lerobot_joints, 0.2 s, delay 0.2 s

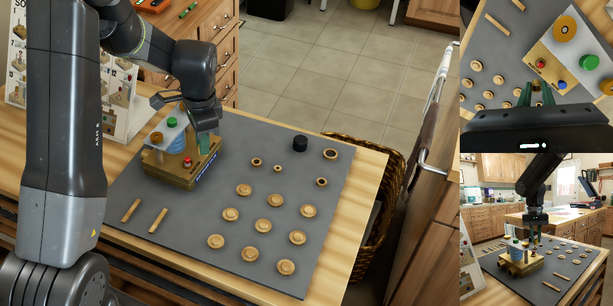R joints -12 39 94 0 47 55, 526 28 949, 0 -1 -100, 69 73 0, 20. Torso joints 508. Base. Camera -120 -365 1677, 63 32 -71, 44 -90 -1
{"j1.pos": -11.6, "j2.pos": 38.9, "j3.pos": 94.1, "j4.pos": -0.4, "j5.pos": 47.0, "j6.pos": 55.1, "grip.pos": 18, "t1.pos": 508.2, "forward.pos": 0.0, "left.pos": 0.0, "turn_left.pos": 0.0}

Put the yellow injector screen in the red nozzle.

{"j1.pos": -15.9, "j2.pos": 38.5, "j3.pos": 96.3, "j4.pos": 0.0, "j5.pos": 45.3, "j6.pos": 59.2, "grip.pos": 12, "t1.pos": 508.2, "forward.pos": 0.0, "left.pos": 0.0, "turn_left.pos": 0.0}
